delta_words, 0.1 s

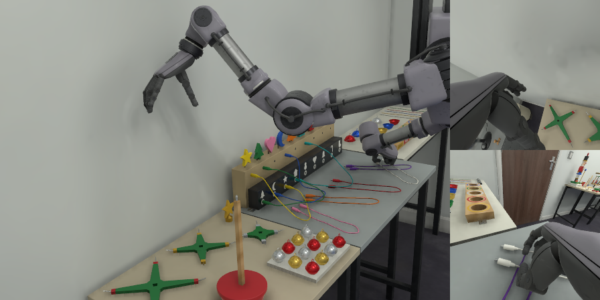R 615 784 1925, -5 90 44, 100 2 9, 6, tips 16 31 109, 22 61 110, 5 43 74, -11 40 66, -27 37 60. L -156 309 1235, 3 99 -10, 98 -1 19, 96, tips 15 12 123, 26 -105 124, 5 -106 125, -16 -106 122, -40 -102 103. Base. Camera 806, -2 34 94, 100 6 0

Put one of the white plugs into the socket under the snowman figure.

R left 1 down 2 away 2 tipaway 0 close 1t500500500i500500500m500500500r500500500l499500500 L right 0 B500500500
